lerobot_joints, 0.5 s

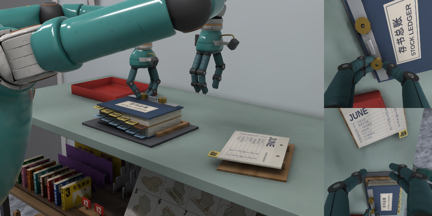R joints 120 87 -88 93 -73 93 29, 511 -366 168, 0 0 -100, -100 -2 0, 50, tips 0 -34 146, 12 33 147, -12 33 147. L joints 122 19 -82 58 -79 88 -136, 547 -87 90, 0 0 -100, -94 34 0, 15, tips 0 16 145, 12 -16 146, -12 -16 146. Torso joints 415. Base. Camera -365 -964 406, 72 63 -28, 66 -75 1
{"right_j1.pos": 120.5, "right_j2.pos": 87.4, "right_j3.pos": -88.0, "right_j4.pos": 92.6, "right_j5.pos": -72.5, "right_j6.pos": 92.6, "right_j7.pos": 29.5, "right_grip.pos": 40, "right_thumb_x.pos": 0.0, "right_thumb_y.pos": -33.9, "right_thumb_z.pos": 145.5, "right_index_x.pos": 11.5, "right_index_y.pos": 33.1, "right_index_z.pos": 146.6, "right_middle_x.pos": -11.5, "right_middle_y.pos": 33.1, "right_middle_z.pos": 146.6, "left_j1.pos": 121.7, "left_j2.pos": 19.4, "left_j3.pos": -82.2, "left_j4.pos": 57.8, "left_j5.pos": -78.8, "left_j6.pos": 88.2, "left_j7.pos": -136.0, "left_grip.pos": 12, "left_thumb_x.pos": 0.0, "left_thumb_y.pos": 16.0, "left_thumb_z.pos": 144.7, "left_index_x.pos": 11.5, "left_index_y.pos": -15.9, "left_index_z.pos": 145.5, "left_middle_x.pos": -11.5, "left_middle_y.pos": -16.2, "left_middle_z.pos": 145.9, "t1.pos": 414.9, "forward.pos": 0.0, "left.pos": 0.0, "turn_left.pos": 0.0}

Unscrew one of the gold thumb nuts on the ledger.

{"right_j1.pos": 120.5, "right_j2.pos": 87.4, "right_j3.pos": -88.0, "right_j4.pos": 92.6, "right_j5.pos": -72.5, "right_j6.pos": 92.6, "right_j7.pos": 29.5, "right_grip.pos": 40, "right_thumb_x.pos": 0.0, "right_thumb_y.pos": -33.9, "right_thumb_z.pos": 145.6, "right_index_x.pos": 11.5, "right_index_y.pos": 32.6, "right_index_z.pos": 146.9, "right_middle_x.pos": -11.5, "right_middle_y.pos": 32.6, "right_middle_z.pos": 146.9, "left_j1.pos": 122.5, "left_j2.pos": 19.2, "left_j3.pos": -83.8, "left_j4.pos": 57.2, "left_j5.pos": -77.1, "left_j6.pos": 87.3, "left_j7.pos": -90.8, "left_grip.pos": 0, "left_thumb_x.pos": 0.0, "left_thumb_y.pos": -15.3, "left_thumb_z.pos": 126.5, "left_index_x.pos": 11.5, "left_index_y.pos": 8.5, "left_index_z.pos": 133.9, "left_middle_x.pos": -11.5, "left_middle_y.pos": 8.0, "left_middle_z.pos": 134.4, "t1.pos": 415.0, "forward.pos": 0.0, "left.pos": -0.1, "turn_left.pos": 0.0}
